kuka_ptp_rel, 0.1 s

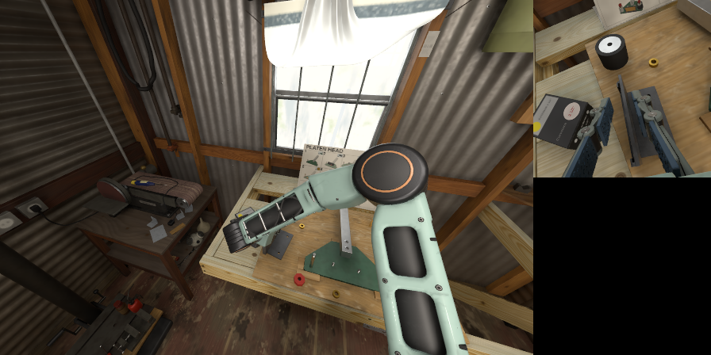R joints -22 51 56 117 -106 76 -45, 404 406 111, 74 5 -68, 6 -100 0, 32. Torso joints 413. Base. Camera -6 181 689, 69 43 -58, 53 -85 0

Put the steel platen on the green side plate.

PTP_REL {A1 -0.57, A2 0.98, A3 -1.04, A4 0.02, A5 -1.06, A6 -0.10, A7 1.07}
GRIP(27.3)
